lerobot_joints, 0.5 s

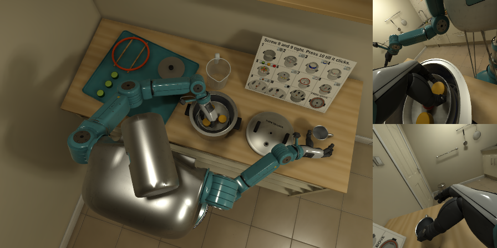R joints 4 4 37 105 -27 -45 104, 422 -603 156, 84 -29 -45, -33 -94 0, 92, tips 15 -7 124, 21 101 125, 4 100 125. L joints 66 0 -81 68 97 -71 -55, 360 -103 119, -13 6 -99, 46 89 0, 22, tips 16 -20 125, 15 -70 125, 7 -45 62. Torso joints 418. Base. Camera -42 -202 1395, 27 14 -95, 32 -95 -5
{"right_j1.pos": 4.1, "right_j2.pos": 4.4, "right_j3.pos": 37.4, "right_j4.pos": 105.1, "right_j5.pos": -27.4, "right_j6.pos": -45.3, "right_j7.pos": 104.1, "right_grip.pos": 96, "right_thumb_x.pos": 15.1, "right_thumb_y.pos": -6.9, "right_thumb_z.pos": 124.2, "right_index_x.pos": 20.6, "right_index_y.pos": 100.6, "right_index_z.pos": 125.3, "right_middle_x.pos": 4.2, "right_middle_y.pos": 100.2, "right_middle_z.pos": 125.2, "left_j1.pos": 66.2, "left_j2.pos": 0.5, "left_j3.pos": -81.1, "left_j4.pos": 68.3, "left_j5.pos": 96.7, "left_j6.pos": -70.9, "left_j7.pos": -55.1, "left_grip.pos": 23, "left_thumb_x.pos": 16.2, "left_thumb_y.pos": -20.1, "left_thumb_z.pos": 124.7, "left_index_x.pos": 14.7, "left_index_y.pos": -69.8, "left_index_z.pos": 125.5, "left_middle_x.pos": 6.7, "left_middle_y.pos": -45.0, "left_middle_z.pos": 62.4, "t1.pos": 418.0, "forward.pos": 0.0, "left.pos": 0.0, "turn_left.pos": 0.0}

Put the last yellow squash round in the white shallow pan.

{"right_j1.pos": 4.1, "right_j2.pos": 4.4, "right_j3.pos": 37.4, "right_j4.pos": 105.1, "right_j5.pos": -27.4, "right_j6.pos": -45.3, "right_j7.pos": 104.1, "right_grip.pos": 97, "right_thumb_x.pos": 15.1, "right_thumb_y.pos": -7.7, "right_thumb_z.pos": 124.3, "right_index_x.pos": 20.6, "right_index_y.pos": 100.5, "right_index_z.pos": 125.3, "right_middle_x.pos": 4.3, "right_middle_y.pos": 100.1, "right_middle_z.pos": 125.1, "left_j1.pos": 65.0, "left_j2.pos": 0.1, "left_j3.pos": -81.4, "left_j4.pos": 66.9, "left_j5.pos": 96.1, "left_j6.pos": -70.3, "left_j7.pos": -56.5, "left_grip.pos": 8, "left_thumb_x.pos": 16.2, "left_thumb_y.pos": -30.5, "left_thumb_z.pos": 122.3, "left_index_x.pos": 16.0, "left_index_y.pos": -59.5, "left_index_z.pos": 123.4, "left_middle_x.pos": 6.7, "left_middle_y.pos": -45.0, "left_middle_z.pos": 62.3, "t1.pos": 418.0, "forward.pos": 0.1, "left.pos": 0.0, "turn_left.pos": 0.0}
